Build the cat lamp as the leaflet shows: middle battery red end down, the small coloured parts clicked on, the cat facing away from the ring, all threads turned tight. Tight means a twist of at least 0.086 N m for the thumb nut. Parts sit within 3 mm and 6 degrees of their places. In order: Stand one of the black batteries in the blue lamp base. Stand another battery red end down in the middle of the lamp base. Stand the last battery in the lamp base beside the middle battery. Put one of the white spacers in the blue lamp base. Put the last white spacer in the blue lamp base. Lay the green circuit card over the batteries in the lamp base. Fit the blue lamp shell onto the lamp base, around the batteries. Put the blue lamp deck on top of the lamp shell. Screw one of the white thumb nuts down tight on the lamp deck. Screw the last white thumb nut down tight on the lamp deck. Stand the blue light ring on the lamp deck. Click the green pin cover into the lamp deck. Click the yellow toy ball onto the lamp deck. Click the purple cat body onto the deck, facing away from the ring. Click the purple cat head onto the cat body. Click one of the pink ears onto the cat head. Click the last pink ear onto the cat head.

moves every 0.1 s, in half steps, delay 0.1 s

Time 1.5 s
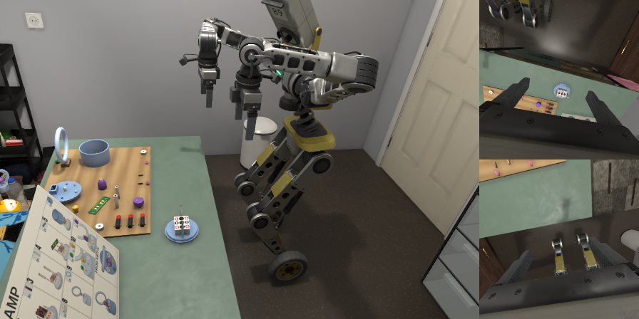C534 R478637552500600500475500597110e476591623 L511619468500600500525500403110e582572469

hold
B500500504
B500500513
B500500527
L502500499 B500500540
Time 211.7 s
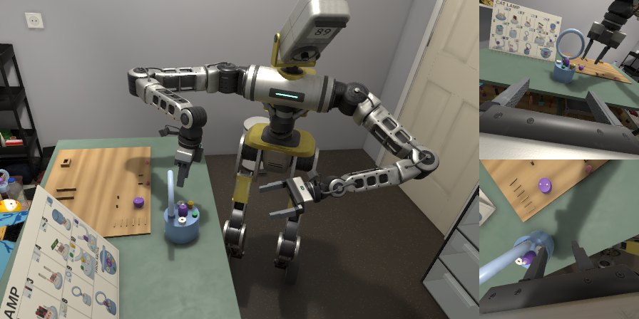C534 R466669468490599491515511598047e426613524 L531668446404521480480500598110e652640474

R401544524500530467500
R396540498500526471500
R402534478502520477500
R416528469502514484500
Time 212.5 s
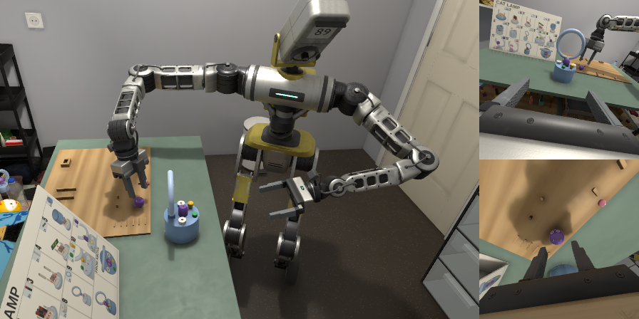C534 R432684466519598491544500590047e422617542 L531668446404521480480500598110e652640474

R500508500
hold
hold
hold
hold
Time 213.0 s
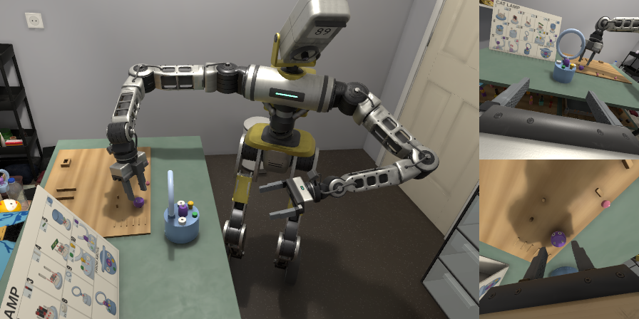C534 R432685466519598491544500590047e422617541 L531668446404521480480500598110e652640474

hold
R500512500
R500524500
R501532497
R500536500
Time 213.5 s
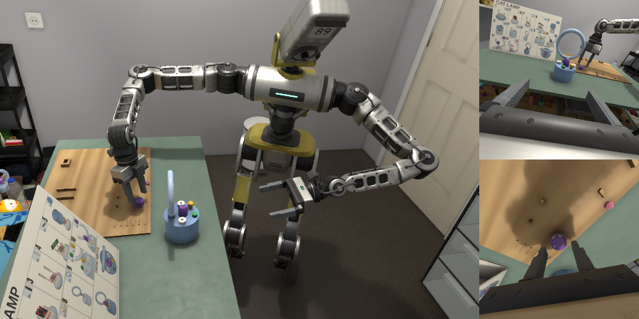C534 R432688466519598491544500590047e422618541 L531668446404521480480500598110e652640474

R500530500
R500518500
R500508500
R500502500
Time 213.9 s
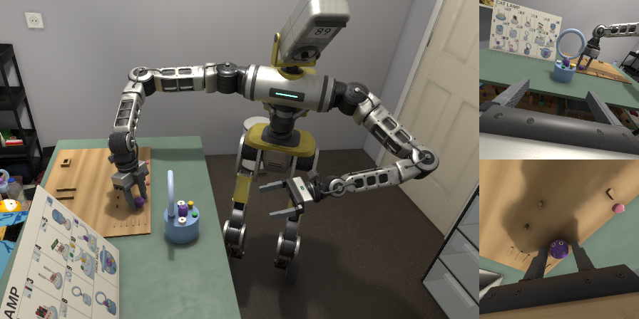C534 R432694465519598491544500590047e422619540 L531668446404521480480500598110e652640474

hold
R500500500500500500460
R500500500500500500460
R500500500500500500460
R500500500500500500490
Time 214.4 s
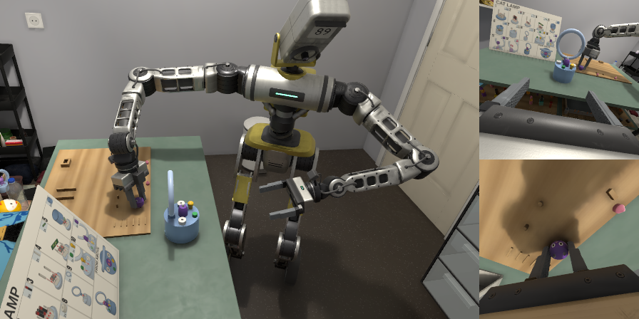C534 R432694465519598491544500590033e422619540 L531668446404521480480500598110e652640474

R500500500500500500490
R500500500500500500490
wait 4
R500490500
R503480501500506500500
R517470508506532501500
R536464515511560502500
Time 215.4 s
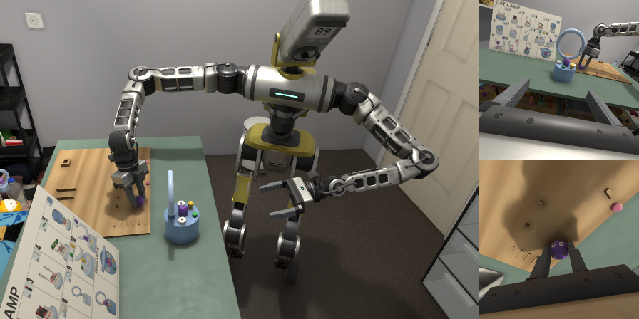C534 R432692466518598490546500589033e422619540 L531668446404521480480500598110e652640474

R551462517512578504500
R564462514510584505500
R570460509510586505500
R573458503509588503500
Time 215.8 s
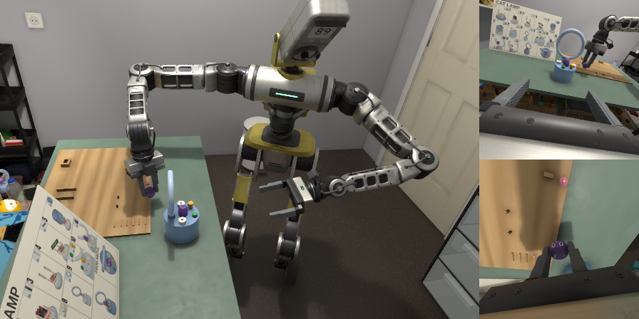C534 R443684469510599490585496552033e422617543 L531668446404521480480500598110e652640474

R576456492506590506500e504488455
R576456484504592507500e509484437
R574454474502594506500
R568456465499594506500
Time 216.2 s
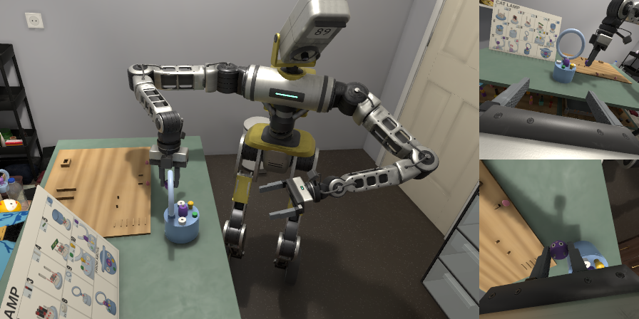C534 R459674468499600492599500487033e423614534 L531668446404521480480500598110e652640474

R559460455497592507500
R547464443495592508500
R529474431491590508500
R511484421489586509500e548484424
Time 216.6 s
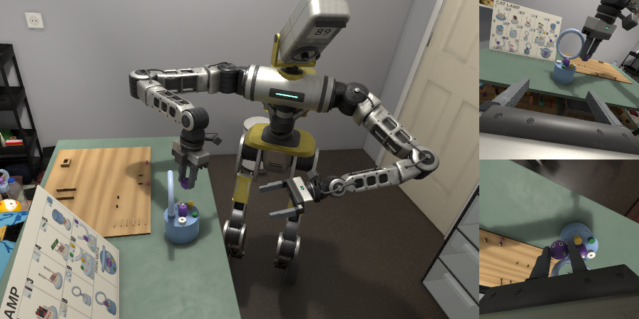C534 R472665458488599494567503426033e430612515 L531668446404521480480500598110e652640474

R493498431491568508500
R482512450493544504500
R483518473497522502500
R493516490
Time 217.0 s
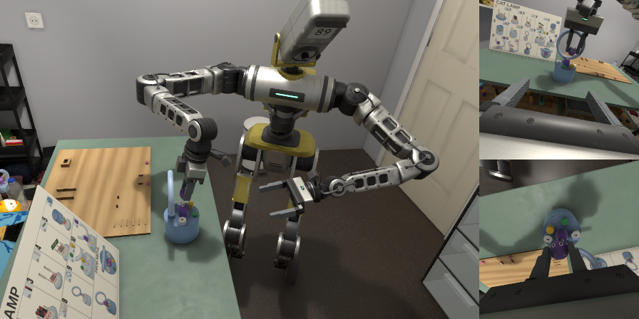C534 R472664443480598496522501403033e438610502 L531668446404521480480500598110e652640474

R500510500498500501500
R501504502
hold
hold
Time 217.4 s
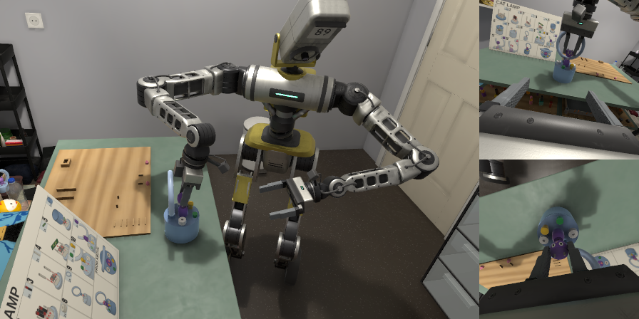C534 R471666442479598496519500402033e439611502 L531668446404521480480500598110e652640474

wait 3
R500504500
R498508501501502497500
R498514501
R499516498
